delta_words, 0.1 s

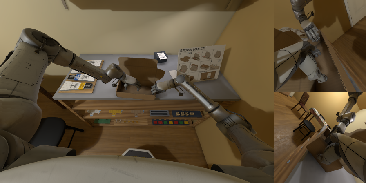R 150 636 465, -27 94 23, -96 -25 -12, 3, tips 18 47 131, 24 67 135, 7 64 135, -11 63 131. L -41 615 488, 1 99 12, -100 1 -1, 79, tips 11 -4 134, 24 -99 135, 6 -99 135, -12 -99 131. Base. Head 5 53. Camera 1491, 0 80 60, 100 0 0

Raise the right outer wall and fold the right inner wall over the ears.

R down 1 away 12 ccw 3 close 3t501525486i498482493m499488494r500498499 L right 0 tipaway 0 open 1t500500500i500500500m500501500r500500500 B500500500 E501500
